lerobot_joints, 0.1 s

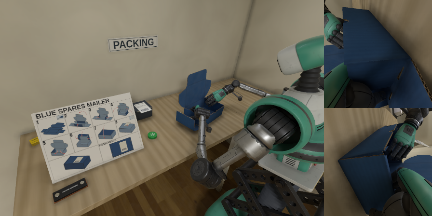R joints 41 45 -32 98 89 -60 -94, 563 -144 839, 58 20 -79, -24 97 7, 17, tips 13 26 123, 21 58 126, 3 57 126, -13 58 122, -28 57 110. L joints 29 36 -37 118 31 -50 -50, 539 71 826, 74 10 -66, -13 99 1, 0, tips 18 -42 125, 24 -55 126, 5 -53 125, -11 -51 121, -27 -51 109. Torso joints 207. Base. Camera -75 791 1456, 67 -52 -52, -60 -80 3
{"right_j1.pos": 40.7, "right_j2.pos": 45.2, "right_j3.pos": -32.2, "right_j4.pos": 98.0, "right_j5.pos": 89.2, "right_j6.pos": -59.5, "right_j7.pos": -93.5, "right_grip.pos": 18, "right_thumb_x.pos": 12.6, "right_thumb_y.pos": 25.9, "right_thumb_z.pos": 123.1, "right_index_x.pos": 20.8, "right_index_y.pos": 58.1, "right_index_z.pos": 125.6, "right_middle_x.pos": 3.2, "right_middle_y.pos": 57.3, "right_middle_z.pos": 125.8, "right_ring_x.pos": -13.2, "right_ring_y.pos": 58.3, "right_ring_z.pos": 122.1, "right_little_x.pos": -28.3, "right_little_y.pos": 57.3, "right_little_z.pos": 109.6, "left_j1.pos": 28.6, "left_j2.pos": 36.2, "left_j3.pos": -37.4, "left_j4.pos": 117.8, "left_j5.pos": 30.6, "left_j6.pos": -49.8, "left_j7.pos": -49.5, "left_grip.pos": 0, "left_thumb_x.pos": 17.6, "left_thumb_y.pos": -41.7, "left_thumb_z.pos": 124.5, "left_index_x.pos": 23.7, "left_index_y.pos": -54.7, "left_index_z.pos": 126.5, "left_middle_x.pos": 4.8, "left_middle_y.pos": -53.1, "left_middle_z.pos": 124.9, "left_ring_x.pos": -11.5, "left_ring_y.pos": -50.5, "left_ring_z.pos": 120.7, "left_little_x.pos": -26.7, "left_little_y.pos": -51.3, "left_little_z.pos": 108.7, "t1.pos": 206.7, "forward.pos": 0.0, "left.pos": 0.0, "turn_left.pos": 0.0}

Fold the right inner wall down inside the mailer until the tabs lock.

{"right_j1.pos": 44.4, "right_j2.pos": 44.3, "right_j3.pos": -34.4, "right_j4.pos": 97.2, "right_j5.pos": 87.0, "right_j6.pos": -63.3, "right_j7.pos": -87.0, "right_grip.pos": 53, "right_thumb_x.pos": 14.7, "right_thumb_y.pos": 9.6, "right_thumb_z.pos": 124.2, "right_index_x.pos": 20.8, "right_index_y.pos": 81.3, "right_index_z.pos": 124.0, "right_middle_x.pos": 4.2, "right_middle_y.pos": 77.4, "right_middle_z.pos": 124.7, "right_ring_x.pos": -12.2, "right_ring_y.pos": 78.8, "right_ring_z.pos": 121.1, "right_little_x.pos": -28.3, "right_little_y.pos": 76.7, "right_little_z.pos": 109.7, "left_j1.pos": 27.9, "left_j2.pos": 36.4, "left_j3.pos": -37.7, "left_j4.pos": 117.2, "left_j5.pos": 30.2, "left_j6.pos": -48.2, "left_j7.pos": -50.1, "left_grip.pos": 0, "left_thumb_x.pos": 22.6, "left_thumb_y.pos": -68.5, "left_thumb_z.pos": 112.3, "left_index_x.pos": 19.1, "left_index_y.pos": -34.5, "left_index_z.pos": 117.4, "left_middle_x.pos": 4.2, "left_middle_y.pos": -50.5, "left_middle_z.pos": 123.4, "left_ring_x.pos": -11.8, "left_ring_y.pos": -48.0, "left_ring_z.pos": 119.3, "left_little_x.pos": -26.7, "left_little_y.pos": -51.1, "left_little_z.pos": 108.7, "t1.pos": 206.6, "forward.pos": 0.0, "left.pos": 0.2, "turn_left.pos": 0.0}
